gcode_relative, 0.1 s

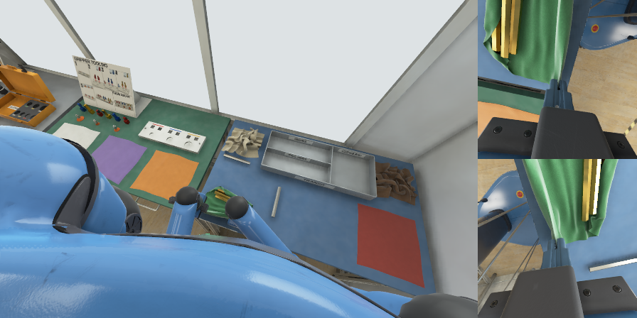R 267 74 96, 9 0 -100, 100 -3 9, 2. L 256 244 83, 9 0 -100, -100 3 -9, 2. Base. Camera 95 20 896, 49 15 -86, 29 -96 0

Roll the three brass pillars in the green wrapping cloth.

T1 G91 G1 X0.1 Y0.0 Z6.0 A-0.2 B0.5 C0.0 S31.9
T2 G91 G1 X1.2 Y0.4 Z6.1 A-0.3 B1.0 C0.0 S32.0
